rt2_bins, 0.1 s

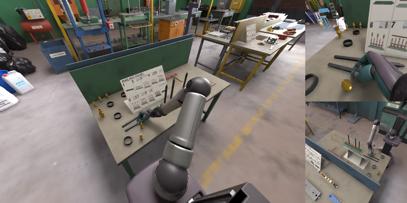R 502 -56 13, -7 66 -74, 99 11 0, 0, tips 17 35 124, 16 55 125, 5 40 64, -10 40 58, -21 41 53. Base. Head -31 45. Camera 12 110 753, 61 -36 -71, -52 -86 0

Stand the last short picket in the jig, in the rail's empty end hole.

0 128 128 136 128 129 128 254 128 128 128 128 128 128 128 128 128 128 128 128 128 128 128 128 128 128 128 128
